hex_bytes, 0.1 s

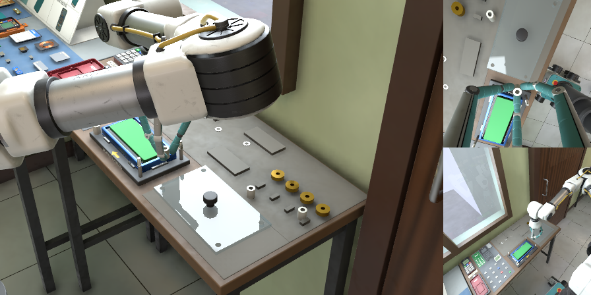R -107 700 944, 1 100 0, -90 1 -43, 13, tips 0 -13 199, 11 7 199, -11 6 199. Base. Camera 782, 0 59 81, 100 -1 0

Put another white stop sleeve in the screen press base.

7CA86481380B80582DFFF800800800800800800800800800800800800
